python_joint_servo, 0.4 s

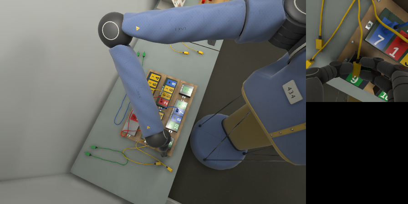R joints 88 28 -127 115 -56 -18 -81, 567 -118 905, 1 0 -100, -27 -96 0, 11, tips 0 -19 159, 15 16 160, -15 15 160. Torso joints 939. Base. Camera 607 -16 2005, -8 -31 -95, -92 38 -5
arm.servo_j([1.533, 0.482, -2.217, 2.016, -0.974, -0.311, -1.415])
arm.gripper.move(0.011)
arm.move_thumb(0.000, -0.019, 0.159)
arm.move_index(0.015, 0.016, 0.160)
arm.move_middle(-0.015, 0.015, 0.160)
torso.move(0.939)
base.move(0.000, 0.000, 0.000)

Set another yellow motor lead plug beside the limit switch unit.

arm.servo_j([1.523, 0.484, -2.221, 2.017, -0.965, -0.324, -1.426])
arm.gripper.move(0.000)
arm.move_thumb(0.000, -0.014, 0.156)
arm.move_index(0.015, 0.014, 0.159)
arm.move_middle(-0.015, 0.011, 0.158)
